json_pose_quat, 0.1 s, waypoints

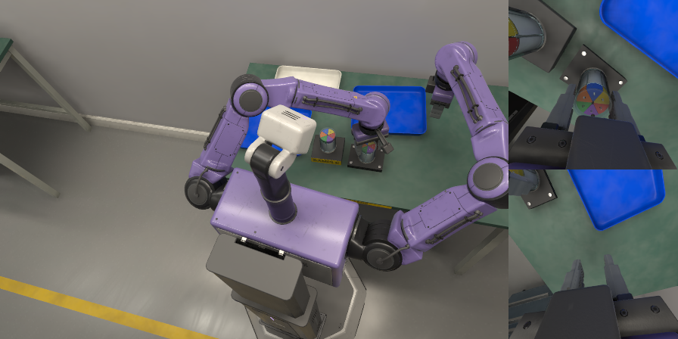R 517 -284 193, 0 0 -100, 100 -3 0, 34. L 400 -124 84, 0 0 -100, 57 -82 0, 52. Base. Camera -252 -227 1257, 35 31 -88, 37 -91 -17
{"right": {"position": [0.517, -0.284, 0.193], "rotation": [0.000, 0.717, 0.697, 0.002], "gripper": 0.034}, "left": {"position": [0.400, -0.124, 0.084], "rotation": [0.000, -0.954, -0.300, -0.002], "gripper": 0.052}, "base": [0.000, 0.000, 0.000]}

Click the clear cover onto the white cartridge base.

{"right": {"position": [0.520, -0.284, 0.192], "rotation": [-0.001, 0.717, 0.697, 0.001]}, "left": {"position": [0.400, -0.124, 0.073], "rotation": [0.002, -0.953, -0.303, -0.001], "gripper": 0.046}, "base": [0.000, 0.000, -0.001]}
